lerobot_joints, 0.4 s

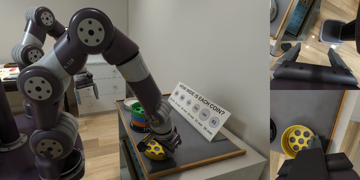R joints 28 2 32 116 46 16 -76, 398 -318 42, 37 3 -93, 8 -100 0, 4. L joints 24 0 19 130 29 41 40, 299 215 69, 3 -34 -94, -100 3 -5, 94. Torso joints 553. Camera 21 -601 486, 55 73 -40, 80 -60 1
{"right_j1.pos": 28.1, "right_j2.pos": 1.8, "right_j3.pos": 32.3, "right_j4.pos": 115.9, "right_j5.pos": 46.2, "right_j6.pos": 16.2, "right_j7.pos": -75.9, "right_grip.pos": 4, "left_j1.pos": 23.9, "left_j2.pos": -0.2, "left_j3.pos": 19.0, "left_j4.pos": 130.3, "left_j5.pos": 29.4, "left_j6.pos": 41.2, "left_j7.pos": 39.7, "left_grip.pos": 100, "t1.pos": 552.6}

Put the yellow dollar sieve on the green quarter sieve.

{"right_j1.pos": 26.7, "right_j2.pos": 0.8, "right_j3.pos": 17.1, "right_j4.pos": 121.0, "right_j5.pos": 27.7, "right_j6.pos": 24.7, "right_j7.pos": -55.0, "right_grip.pos": 0, "left_j1.pos": 23.9, "left_j2.pos": -0.2, "left_j3.pos": 19.1, "left_j4.pos": 130.3, "left_j5.pos": 29.4, "left_j6.pos": 41.2, "left_j7.pos": 39.6, "left_grip.pos": 100, "t1.pos": 552.7}
